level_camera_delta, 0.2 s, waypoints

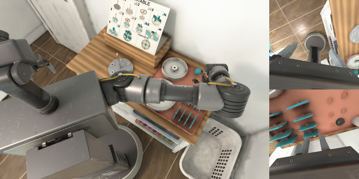R 361 922 374, 13 99 -11, 64 0 77, 32. L -530 691 455, 0 100 0, 94 0 35, 110. Base. Camera 1003, -5 89 45, 100 6 0

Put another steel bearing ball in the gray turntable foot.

R539505466500499499500 L500500500 B500500500
